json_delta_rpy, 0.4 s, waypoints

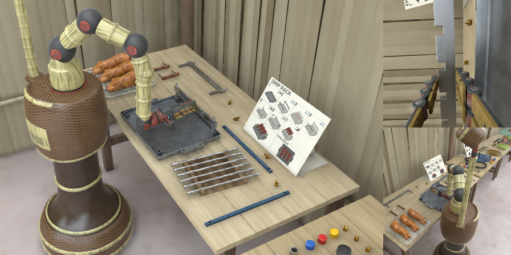R 459 -434 83, 95 -32 1, 1 -1 -100, 29. Base. Camera -1135 -1807 1462, 61 53 -58, 65 -76 0

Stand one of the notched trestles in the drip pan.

{"arm": {"position": {"x": 0.3, "y": -0.1, "z": 0.0}, "rotation": {"roll": 0.1, "pitch": 0.1, "yaw": 0.0}, "grip": 0.37}, "base": {"forward": 0.0, "left": 0.1, "turn_left": 0.0}}
